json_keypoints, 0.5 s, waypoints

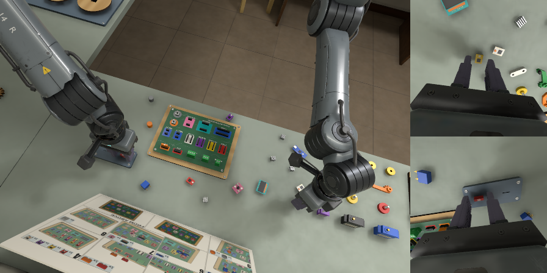R 383 -185 33, 0 0 -100, 0 -100 0, 33. L 356 313 41, 0 0 -100, -79 61 0, 30. Base. Camera 595 62 703, -45 -6 -89, -29 95 8
{"right": {"points": [383.2, -184.7, 153.4, 383.2, -158.5, 33.4, 383.4, -211.3, 33.5]}, "left": {"points": [356.6, 313.4, 161.3, 336.6, 328.3, 41.3, 375.9, 298.0, 41.2]}, "base": [0.0, 0.0, 0.000]}

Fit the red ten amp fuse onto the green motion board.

{"right": {"points": [383.4, -185.0, 144.3, 383.5, -175.2, 24.3, 383.5, -195.2, 24.3]}, "left": {"points": [356.6, 313.2, 161.3, 336.6, 328.1, 41.4, 375.9, 297.8, 41.3]}, "base": [-0.1, 0.2, 0.000]}
